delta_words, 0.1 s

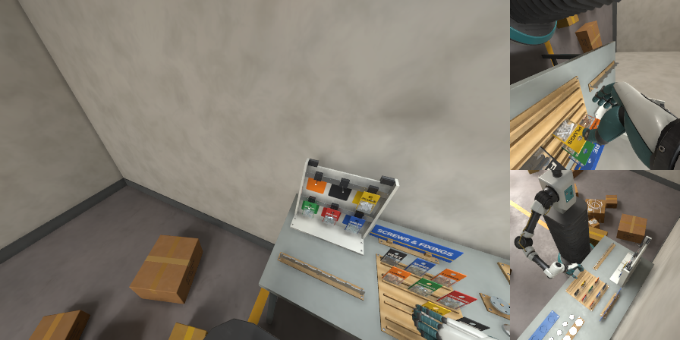R 503 640 123, 29 74 60, -95 17 25, 59, tips 15 10 124, 21 84 125, 4 84 125, -12 84 122, -28 87 109. Base. Camera 751, 0 60 80, 100 0 0

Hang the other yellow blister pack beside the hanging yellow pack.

R right 23 down 9 near 15 tipaway 0t500500500i500500500m500500499r500500500l500500500 B500500500
